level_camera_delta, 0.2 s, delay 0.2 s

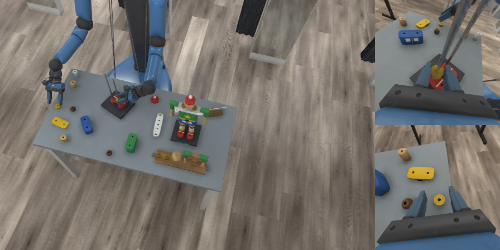R -711 1583 920, -11 69 -71, -99 0 16, 55. L -323 1528 923, -83 56 0, -1 -1 100, 33. Base. Camera 1637, 5 89 45, 100 -5 0

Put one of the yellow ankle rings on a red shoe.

R500500500500500500500 L501541500500500500467 B500500500
